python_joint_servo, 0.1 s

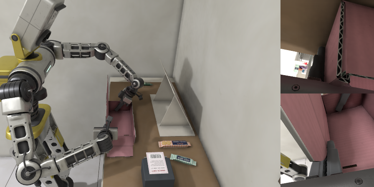R joints 11 38 -19 104 105 -72 109, 378 -105 70, 0 94 -35, 100 0 -1, 3. L joints 90 12 -123 59 -50 89 36, 429 111 29, -56 0 -83, -1 -100 0, 10. Torso joints 466. Base. Camera 432 -978 808, 10 85 -52, 99 -9 6
right.servo_j([0.188, 0.669, -0.329, 1.808, 1.833, -1.256, 1.897])
right.gripper.move(0.003)
left.servo_j([1.568, 0.214, -2.141, 1.024, -0.867, 1.561, 0.629])
left.gripper.move(0.010)
torso.move(0.466)
base.move(0.000, 0.000, 0.000)

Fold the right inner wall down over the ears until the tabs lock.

right.servo_j([0.198, 0.665, -0.333, 1.796, 1.834, -1.262, 1.902])
right.gripper.move(0.020)
left.servo_j([1.520, 0.181, -2.142, 0.934, -0.841, 1.624, 0.591])
left.gripper.move(0.008)
torso.move(0.464)
